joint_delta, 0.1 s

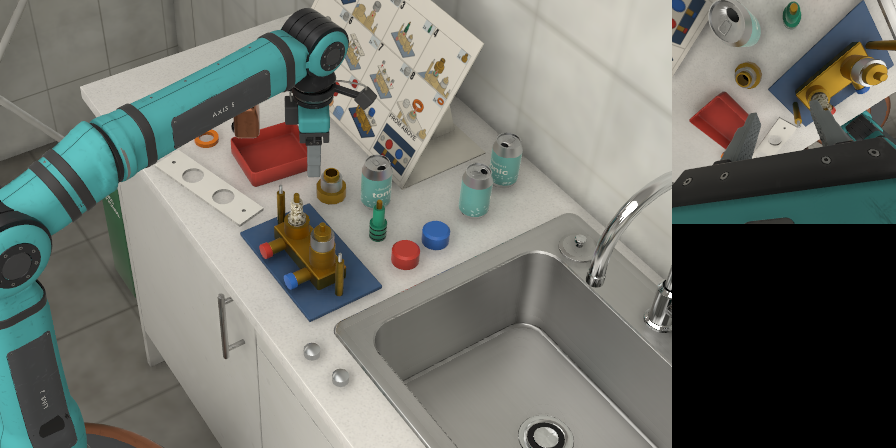R joints -32 -5 94 0 91 -141, 523 293 157, 0 1 -100, -12 -99 -1, 64. Camera 318 -1035 1335, 13 70 -71, 99 -17 2

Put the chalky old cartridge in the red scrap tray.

R524457542496506481474
